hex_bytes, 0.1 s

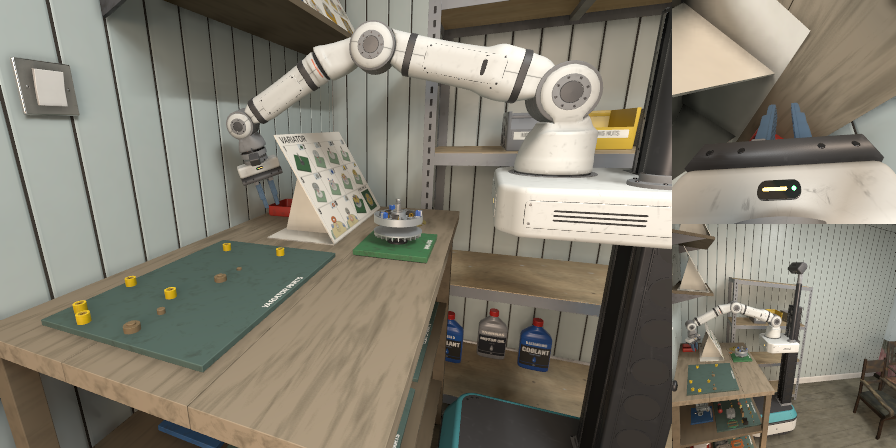R -190 198 991, 22 96 17, -92 26 -28, 21. Base. Camera 1117, -1 26 97, 100 2 0

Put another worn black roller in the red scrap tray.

8F78907BF8627C360ED02800800800
